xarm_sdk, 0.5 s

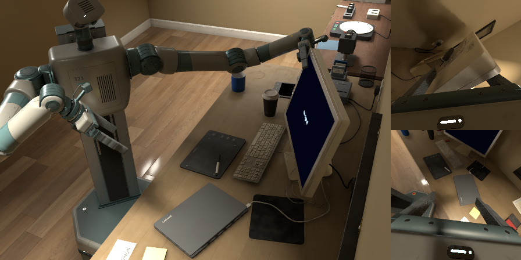R 536 18 386, -3 62 -79, 100 8 3, 128. L 372 862 339, 87 -42 -27, 4 -48 88, 128. Camera 1663 -56 1199, -77 24 -59, 33 94 -6
right.set_servo_cartesian([535.9, 17.6, 386.3, 177.7, -38.1, 96.2])
right.set_gripper_position(850)
left.set_servo_cartesian([372.2, 861.7, 339.3, 107.0, -23.7, 57.0])
left.set_gripper_position(850)

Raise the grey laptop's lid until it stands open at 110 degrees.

right.set_servo_cartesian([511.6, 108.2, 268.1, 159.7, -16.0, 100.3])
right.set_gripper_position(634)
left.set_servo_cartesian([382.8, 891.2, 448.0, 118.6, -47.8, 57.2])
